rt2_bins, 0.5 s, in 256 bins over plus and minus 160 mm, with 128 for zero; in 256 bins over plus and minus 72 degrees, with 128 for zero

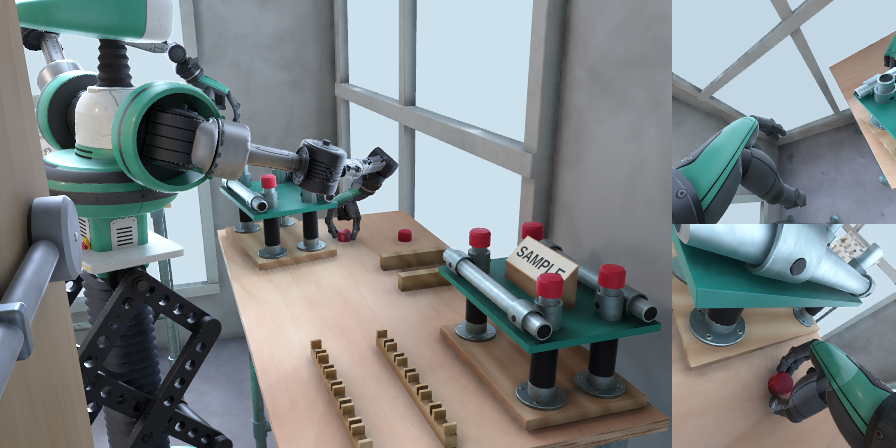R 558 -66 18, 0 0 -100, -32 95 0, 36, tips 15 21 124, 24 71 125, 6 72 125, -10 41 66, -21 39 60. L 463 349 282, 0 1 -100, -99 16 0, 87, tips 15 4 124, 24 -98 125, 6 -98 125, -10 -41 66, -21 -39 59. Base. Camera -485 -1238 566, 62 72 -32, 75 -66 -3

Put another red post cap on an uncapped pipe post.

0 128 128 128 128 128 128 212 129 132 127 127 125 127 128 125 128 128 128 128 128 128 128 128 128 128 128 128 128 21 128 128 128 128 128 128 128 128 128 128 128 128 128 128 128 128 128 128
